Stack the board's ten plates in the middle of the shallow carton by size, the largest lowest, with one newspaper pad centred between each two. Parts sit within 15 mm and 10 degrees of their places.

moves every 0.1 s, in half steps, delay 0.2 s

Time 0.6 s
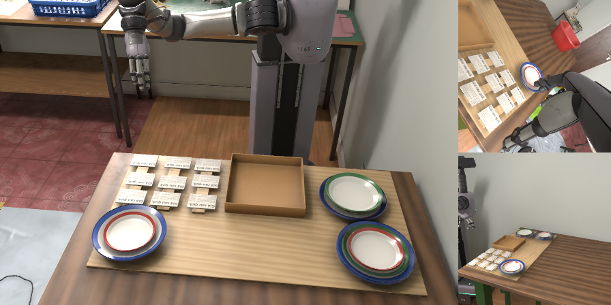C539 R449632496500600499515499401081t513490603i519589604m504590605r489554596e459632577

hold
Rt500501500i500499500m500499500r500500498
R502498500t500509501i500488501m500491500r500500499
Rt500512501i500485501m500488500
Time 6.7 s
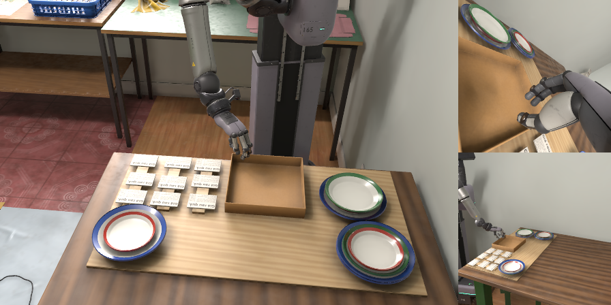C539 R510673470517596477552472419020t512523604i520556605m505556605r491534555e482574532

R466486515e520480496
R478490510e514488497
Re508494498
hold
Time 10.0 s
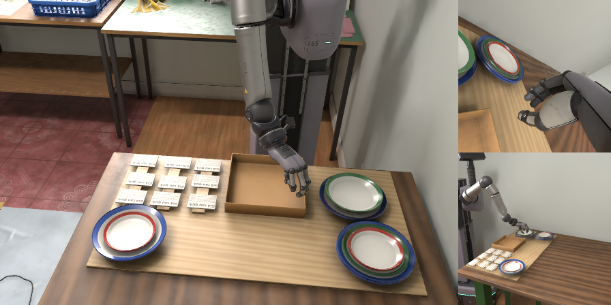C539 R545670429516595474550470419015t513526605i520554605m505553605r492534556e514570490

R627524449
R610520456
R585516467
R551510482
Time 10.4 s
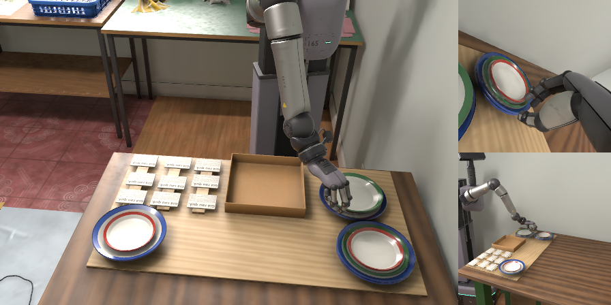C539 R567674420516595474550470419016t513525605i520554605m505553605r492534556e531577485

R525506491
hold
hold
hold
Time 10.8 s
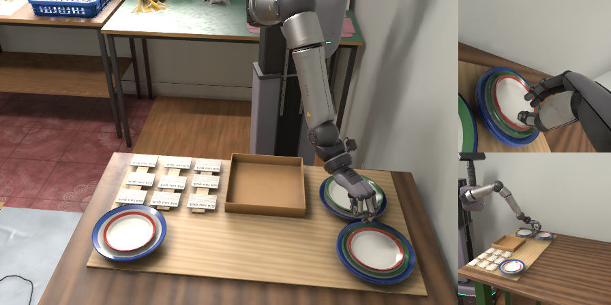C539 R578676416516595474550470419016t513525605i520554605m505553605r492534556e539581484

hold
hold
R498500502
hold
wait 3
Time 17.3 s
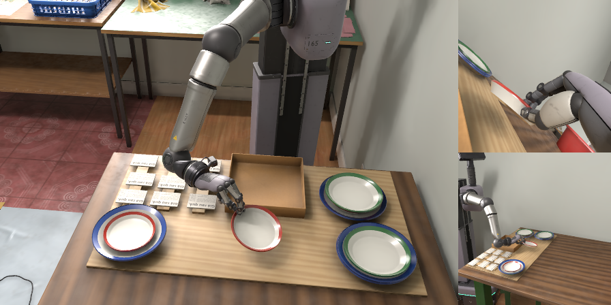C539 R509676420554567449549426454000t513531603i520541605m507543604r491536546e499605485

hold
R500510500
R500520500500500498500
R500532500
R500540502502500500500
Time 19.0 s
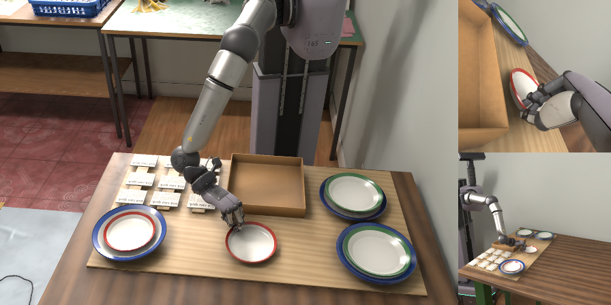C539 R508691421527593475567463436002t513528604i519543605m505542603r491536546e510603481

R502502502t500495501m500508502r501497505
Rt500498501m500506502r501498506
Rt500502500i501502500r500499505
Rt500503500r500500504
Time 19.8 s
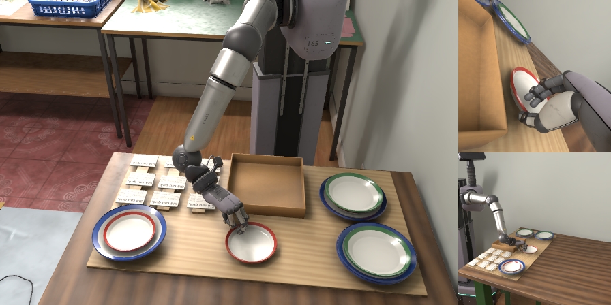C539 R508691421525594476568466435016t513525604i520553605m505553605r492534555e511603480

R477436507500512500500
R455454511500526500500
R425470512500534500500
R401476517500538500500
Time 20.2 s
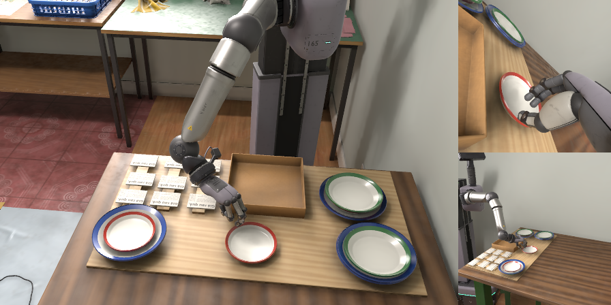C539 R506683421525594476567466434016t513525604i520553605m505553605r492534555e511596481

R387478518500538500500
R381482519500538500500
R379486519500538502500
R377490520500538502500
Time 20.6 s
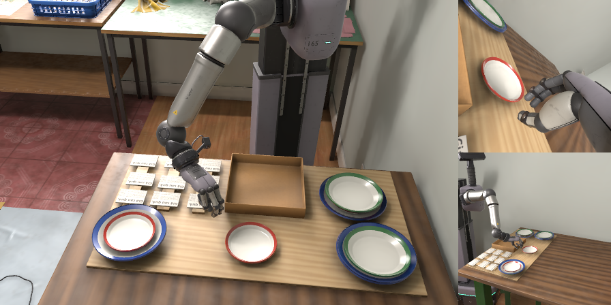C539 R491678424519594471552465422016t513525604i520553605m505553605r492534555e506590484

R379494519500540500500
R379496519500540500500
R379502519500540500500
R381504519498538502500
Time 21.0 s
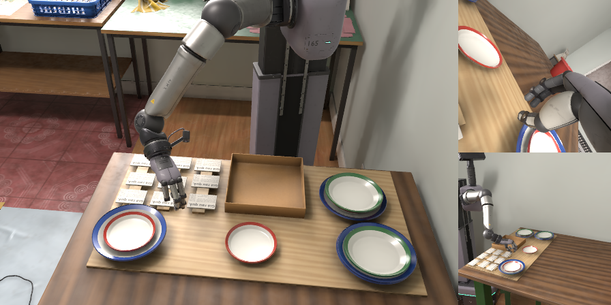C539 R470676427512594468533466412016t513525604i520553605m505553605r492534555e498590487

R399508517498538502500
R423508513500536502500
R455506509500526500500
hold
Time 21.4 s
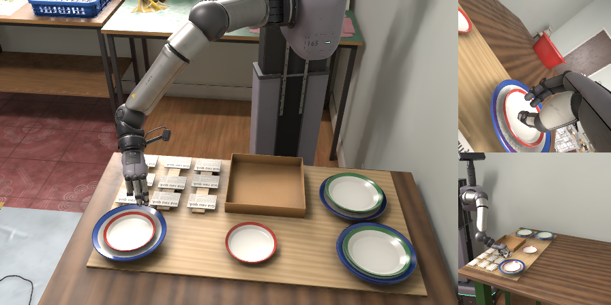C539 R450676430505594466513466407016t513525604i520553605m505553605r492534555e491594490

hold
R500502500
hold
hold
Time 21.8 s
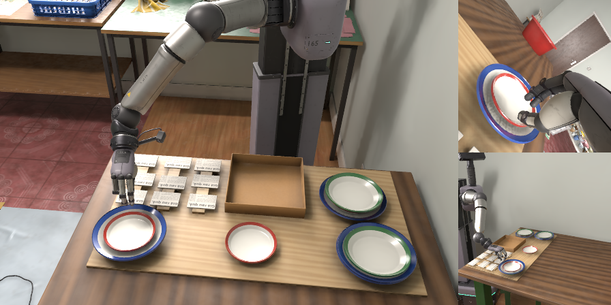C539 R444677431501594466502466406016t513525604i520553605m505553605r492534555e489594491

R504522501
R507542503
R506550497
R504544489
R502532481
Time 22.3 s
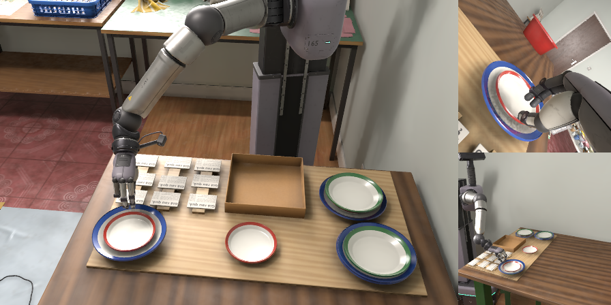C539 R445681431501594466502466406016t513525604i520553605m505553605r492534555e489596491

R502524479
R502520479
R502516481t500499500i500497500m500496500
R503512483i500496500
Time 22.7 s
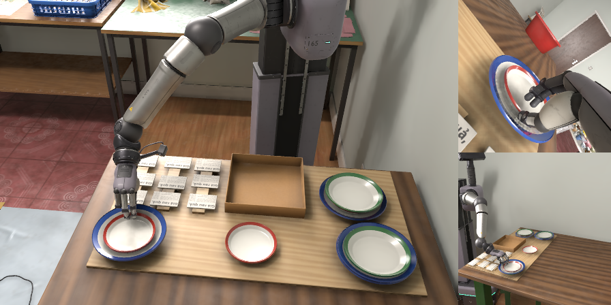C539 R445686428501594466502466406016t513525604i520553605m505553605r492534555e488603491

R501508485i500496500m500495500
Ri500496500m500495500
Ri500496500m500495500
Ri500496500m500495500
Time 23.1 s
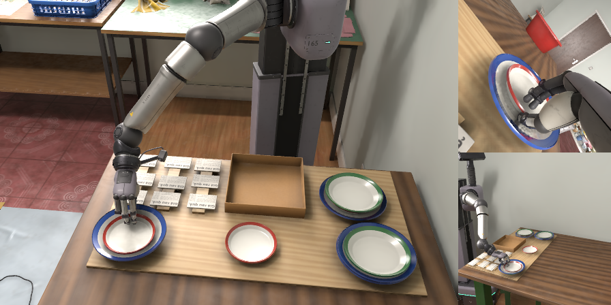C539 R445688425501594466502466406013t513523604i520550605m505549605r492534555e488606491

Rt500501500i500495500m500496500
Ri500495500m500497500
Rt500504499i499500499m500499499
Rt501510498i499499499m499498498r500500499
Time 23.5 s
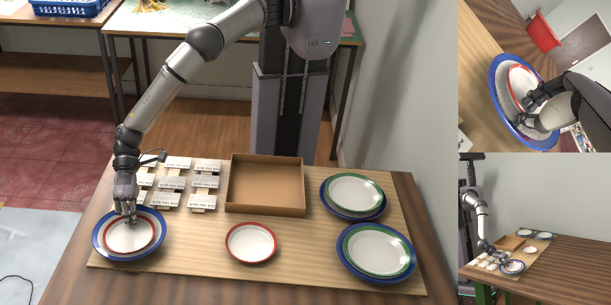C539 R445688425501594466502466406009t513523605i520545605m505543605r492534555e488607491

Rt501516495i498497497m499495496r500500497
Rt502519494i499494497m499494496
Rt501515495
R502500500m500493497r500500498
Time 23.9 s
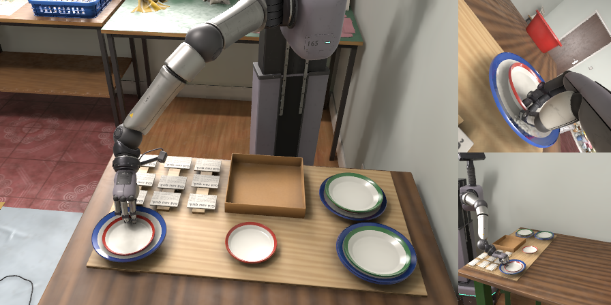C539 R445688425501594466502466406000t513528603i519541603m505541603r492534553e488607491

Rt501514495r500500498
R502498500492502502500t501515495i499496499m500492497r500500498
R502492500476502501500r500500498
R500482502461500499500
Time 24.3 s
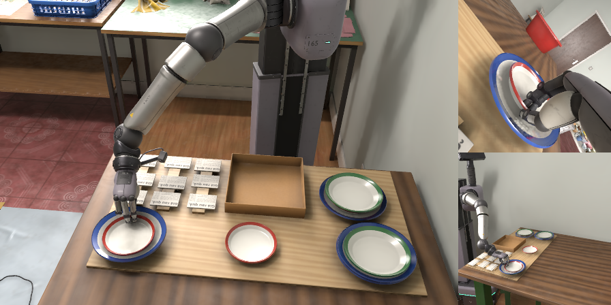C539 R445688425501594466502466406000t513529603i519540603m506541604r492534551e488607491

R500474500453500499500t501516494r500501498
R500468498451500499500
R501460494451500499500
R501454496455500499500t501514495i499495498m497491495r500501499
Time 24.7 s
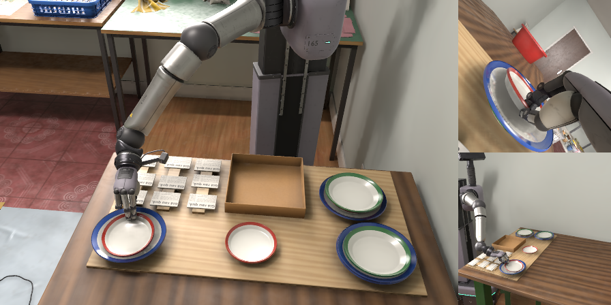C539 R445685424501585447502447415000t513529603i519540604m507540604r492535549e485607493

R501446504465500499500
R511448506477500498500
R531454500t501512496i497492497m497490494r500501499
R559468491
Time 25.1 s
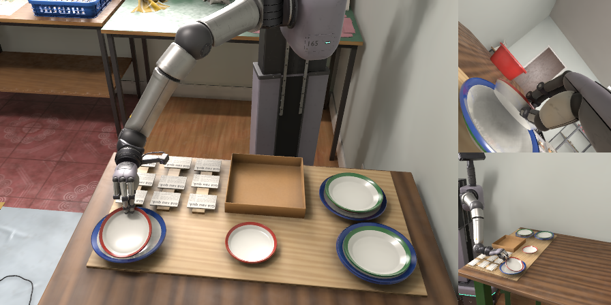C539 R445676423501570428501428430000t514531603i520542605m507541605r492536548e482608496

R588480481
R606492478500496500500
R615500474498492500500
R617512473498488500500
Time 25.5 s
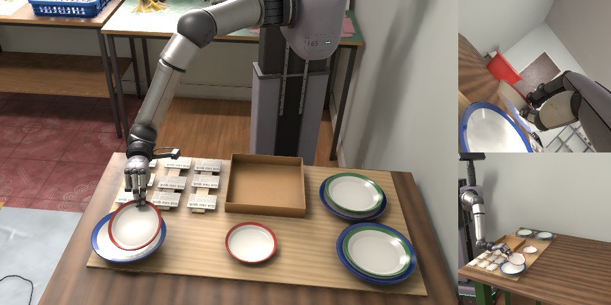C539 R455671421502567426501426433000t514530603i519542605m506540605r492537547e484600494

R617522473500486500500
R605528476500484500500
R586528481500484500500
R557522489500486500500
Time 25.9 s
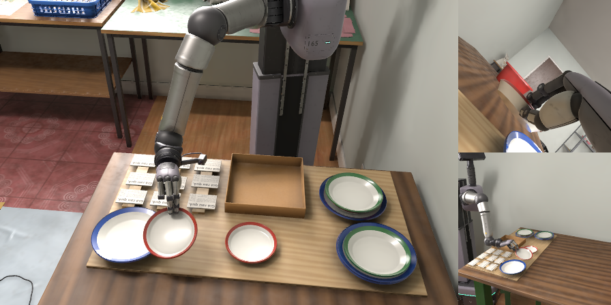C539 R474673417506567426505426433000t514530603i519542605m506540605r492537547e491596490

R529514494
hold
hold
R502502502
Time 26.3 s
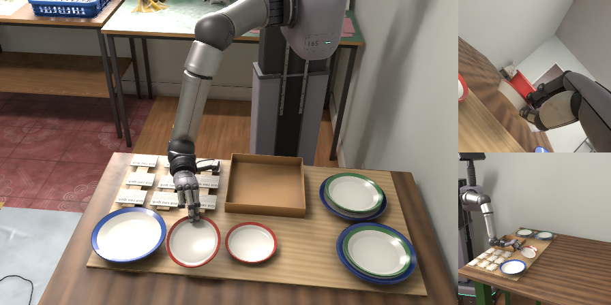C539 R483676414511567427510426434000t514530603i519542605m506540605r492537547e495599487

hold
R502502502
R504510499t500512496i498491495m498491493
R506518497
R506530497
R504538499500500502500
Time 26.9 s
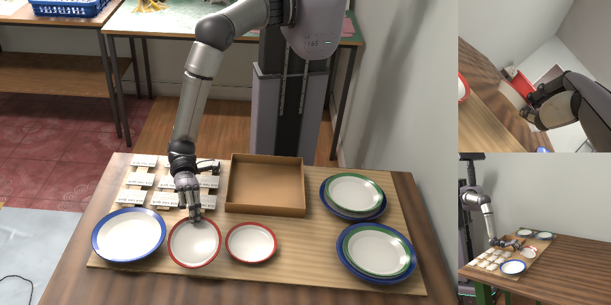C539 R484677414512567427510426434000t514530603i519541605m506540605r492537547e495599487

R500544502513500502500
R501542504525500505500
R501536506536500505500
R501528506540500507500
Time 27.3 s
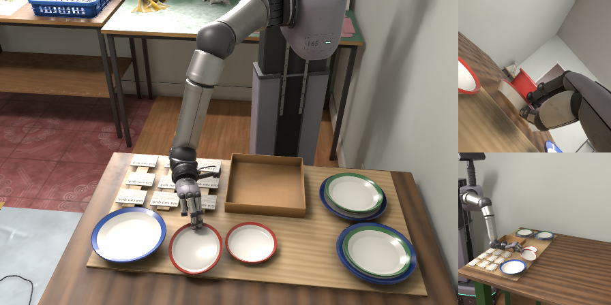C539 R484682414511568428510427432000t514530603i519541604m506540604r492537547e495604486

R501524504540500507500
R500522500542502508500t500510497i499495497m498494496
R502518500542500508500t500504499i500499499m499498499
R502514498540500507500t501500500i500502501m501501501
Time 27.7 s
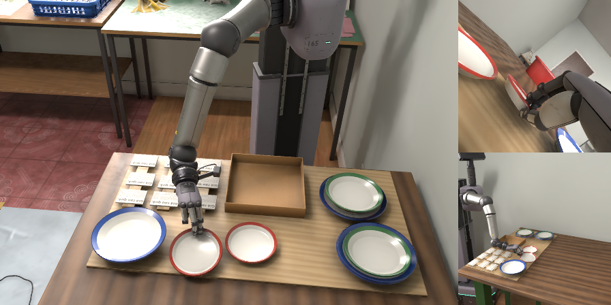C539 R484688415509582444513443419000t514529604i519540604m506539604r492537547e498602485

R500508498527500505500t500499500i500503501m503503501
R498504500515502503500t500498499i500504500m501504500
R500502500t500497499i500505500m501504499
Rt499495500i501509501m500511500r500499504
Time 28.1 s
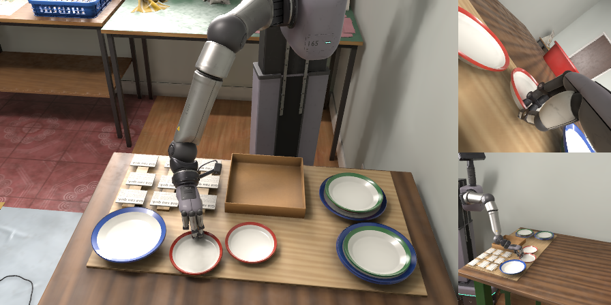C539 R484691415506593464514463408002t514527604i519542604m506541604r492537547e502598484

Rt499494500i501508501m500510501r500497505
Rt499495501i500506501r500498505
R500500502t500500501r500499504
R497498507t500504501r500500504
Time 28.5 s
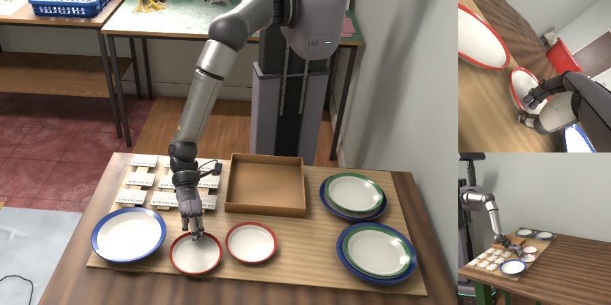C539 R484691415505594466514466407016t513522604i520550605m506550604r492535550e503598483

R496480509t500506500i500501500
R496448509
R488432512t500502499
R473440517
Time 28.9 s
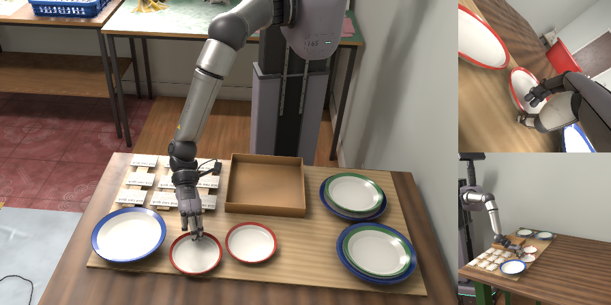C539 R484691416505594466514466407017t513523605i519553605m506553605r492534555e502597484

R444460527
R418474538
R399480546496502499500
R390486554489506498500
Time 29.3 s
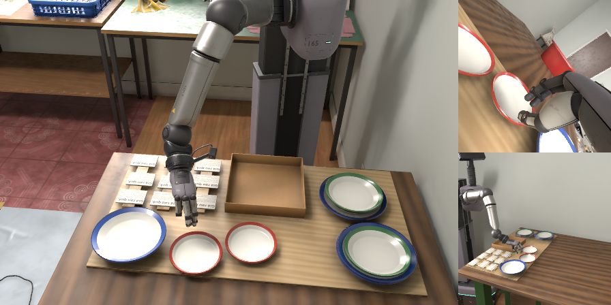C539 R479681419505594466514466407015t513525604i520553605m506553605r492534555e501588486

R387496557483512497500
R385506557479514498500
R396512551477516498500
R415514543476514501500
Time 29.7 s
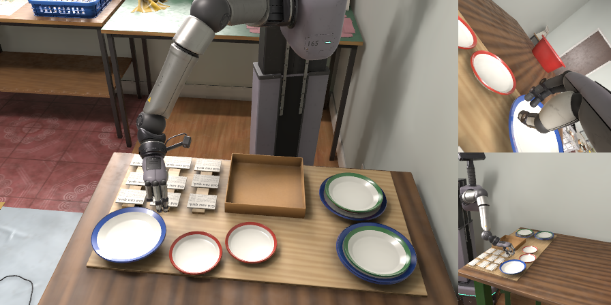C539 R462678427505592462511461409015t513525604i520553605m506553605r492534555e491589491

R443512529480512500500
R469508516
hold
R498502502498502500500
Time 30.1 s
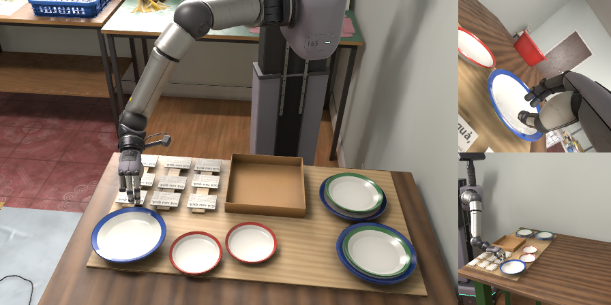C539 R446679434502586450503450414015t513525604i520553605m506553605r492534555e481595497

hold
hold
R505524503
R505546503
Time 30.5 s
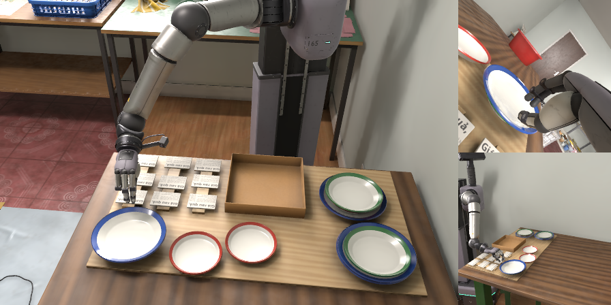C539 R445680434501585447502447415015t513525604i520553605m506553605r492534555e480597498

R505556503
R502550498
R502534491
R503520485t500502500i500497500m499497500
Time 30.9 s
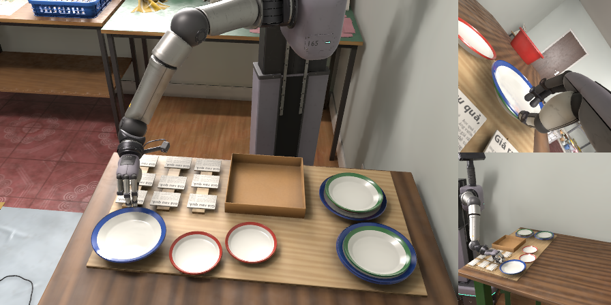C539 R445685435501585447502447415015t513525604i520553605m506553605r492534555e479601498

R503504483504500501500t500503500i500496500m499496500
R503490483506500501500m500496500
Rt500503500i500496500m500496500
R501492494t500501500i500496500m500496500
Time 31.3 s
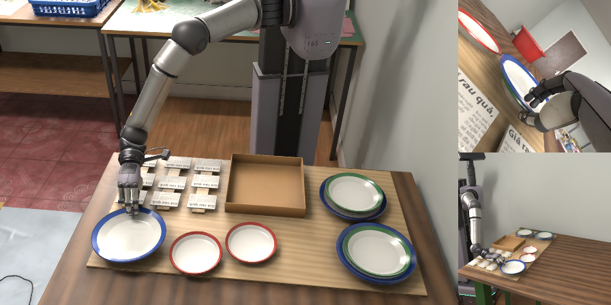C539 R445689433501585448502448415012t513527604i520551605m505551605r492534555e480606497

Rt500498500i500496500m500496500
Ri500495500m500496500
Ri500495500m500496500
Rt500504500i500500499m500500499
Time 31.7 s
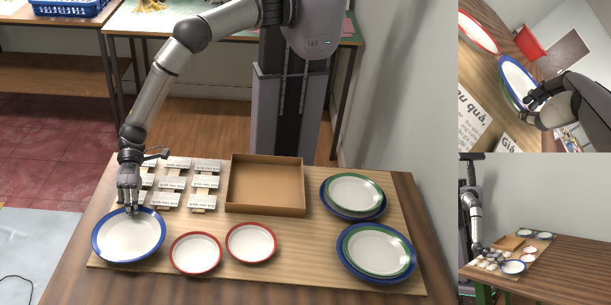C539 R445688431501586450502450414007t513526604i520547605m505546605r492534555e481604497

Rt501512497i499497498m500497498r500500499
Rt502521493i498494496m499494496r500500497
Rt503524490i498491496m499491495
hold
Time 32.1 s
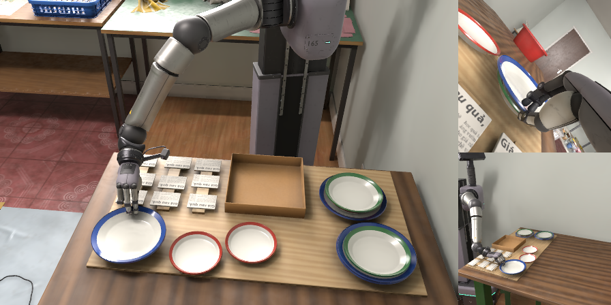C539 R445688431501586450502450414004t513527604i519543604m505543604r492534555e481604497

Rt503522491m499489494r500500498
Rr500500498
R502500502494500499500r500500498
R502494502478500500500
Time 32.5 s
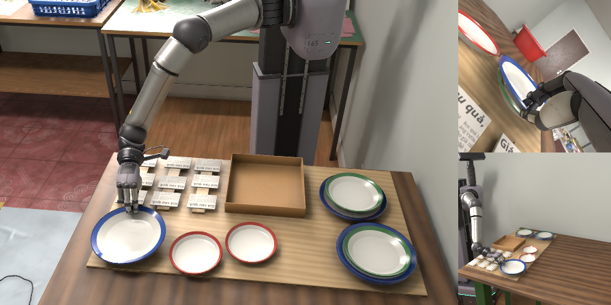C539 R445687431501586449502449414000t513530604i519541604m506544604r492534552e481604497

R502486502463500499500r500500498
R502476500455500499500
R502468498451500499500
R501460496451500499500t502520491r500501498
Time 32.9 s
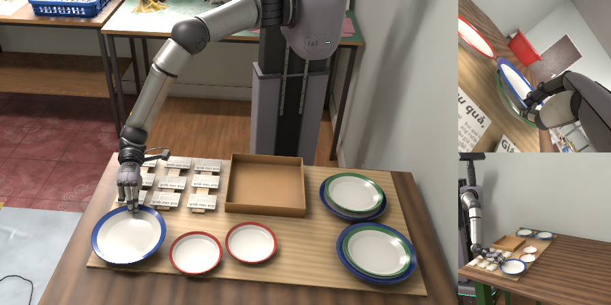C539 R445686431501581441502441419000t513531604i519541604m507543604r492534550e479606498

R500452492453500499500
R500446488459500500500
R512444488469496500500t502518492i498491495m497489493r500501499
R531446492482488499500e491472508
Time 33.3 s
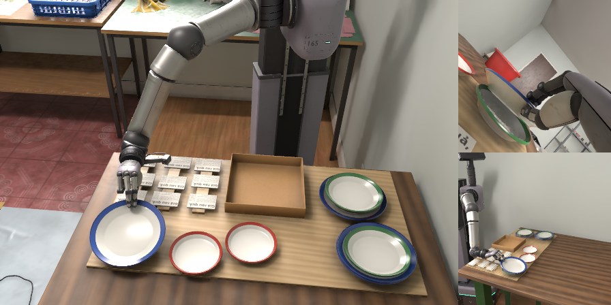C539 R445680430502561421501421439000t513532603i519542604m507543604r492535548e476611502

R558446503492480500500t502516493i497490495m497488492
R587446516498476498500
R610448530500474500500
R622454540500474500500
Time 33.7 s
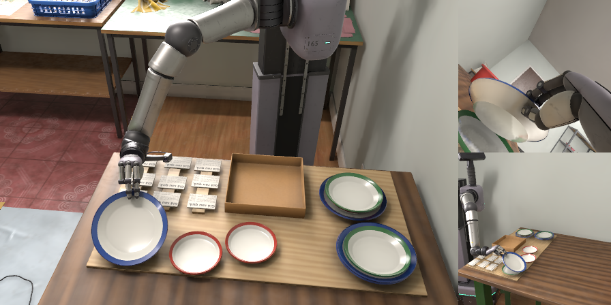C539 R449670428506550414504414450000t513533602i521543604m505544605r492536547e475608503

R624464549500474500500
R625472555498474500500
R626480559498474500500
R624486564498474500500
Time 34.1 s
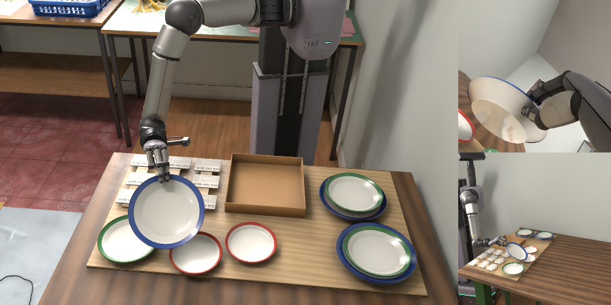C539 R468662434518551416511414451000t513533602i520544605m507544605r492536547e477594502

R623492566500472500500t503515494i497488494m497487491
R622498570500472500500
R620506573500472498500e516494487
R617512577500474498500e494506503
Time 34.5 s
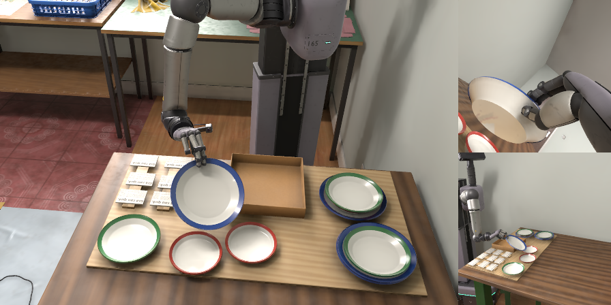C539 R489659444530550419518414453000t513533602i520544605m506543605r492536547e481587500

R610522583500474498500e490520502
R603534588500474500500e476536511
R581542584500472500500e474550511
R552548569500472500500e475550509
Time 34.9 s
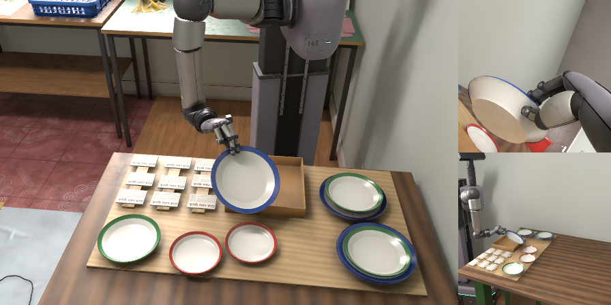C539 R508661456541550424524413456000t513533603i520544604m506543605r492536547e482586500

R526542550500476500500e486546503
R510528529
Rt502514494m498486490
hold
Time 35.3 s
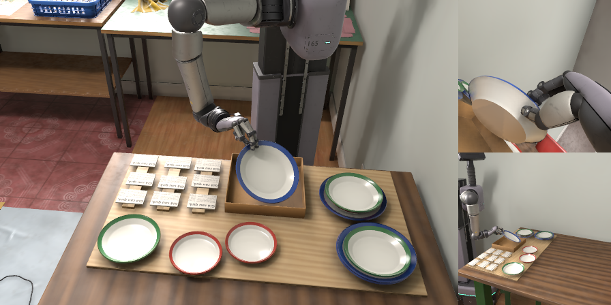C539 R519667468552550431530413460000t514533603i520544604m506543605r492536547e478594501

hold
hold
R509500496
R515502495
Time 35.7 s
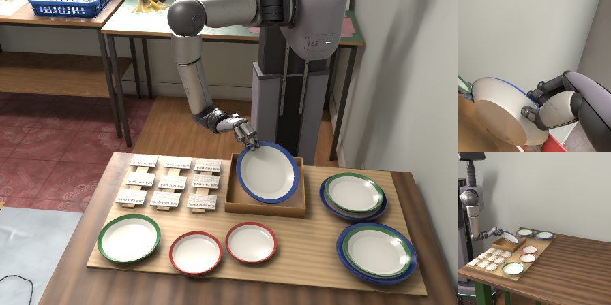C539 R519669470554550432531414461000t513533602i520544604m504543604r492536547e478595501

R515514495498500498500
R510530498500500500500
R498548509510500508500
R491558516520500517500
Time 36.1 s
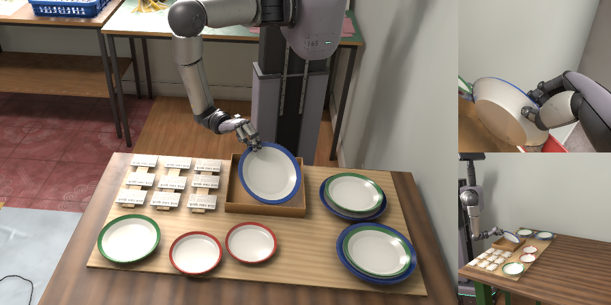C539 R521669469554550432531414461000t513533602i520544604m504542604r492536547e478596500

R488558521527500523500
R487554519532500526500
R490550514534500526500t502515495i497488494m500489492
R494546509534500526500t501512496i498492496m500492495
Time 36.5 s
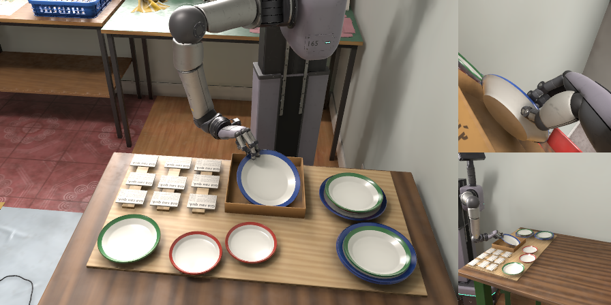C539 R520678471550559437537420454000t513532603i520543604m504542603r492536547e479599499

R499542506534500526500t501505499i499498500m500498499
R500534502532500526500t500501499i500503501m500501501
R502524500522500520500t501500499i500504501m499503501
Rt501499499i501505500m500504500
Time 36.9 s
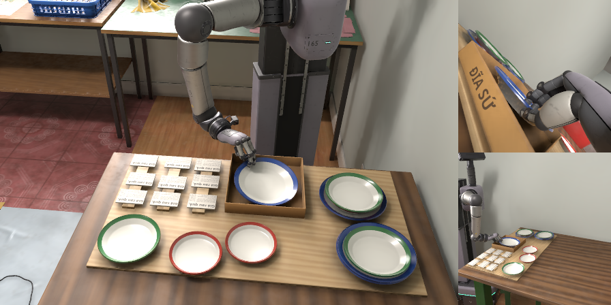C539 R518686473540577450548436440000t513529604i519541604m505541603r492536547e483596496

Rt501499499i500505500m500504500
Rt500499499m500503500
Ri500502500
hold
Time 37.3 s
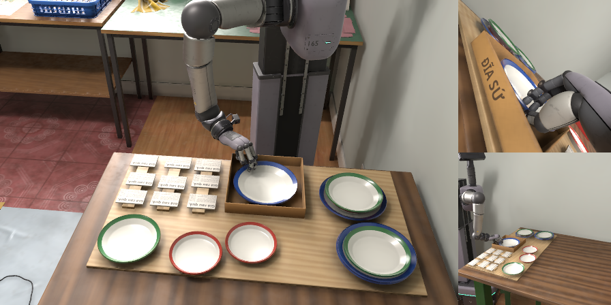C539 R518690474533585458553447434006t514527603i520546604m504545603r492536547e487593493

R498500502
R493500505
R490498510
R488496512
R490480512
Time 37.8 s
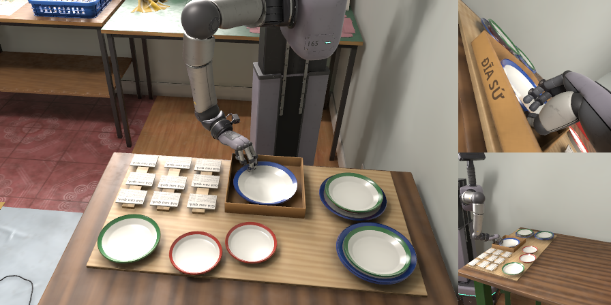C539 R518689474533585458553447434009t513526603i520548604m504546603r492536547e487593493

R494458509t500501501i500504501m500505501r500499503
R494446501505506503500t500491502i500513501m500514502r500499504
R492448491512518508500t499482502i500519501m501521502r500500505
R485460474518530511500t499478501i500522501m501523501r500499505
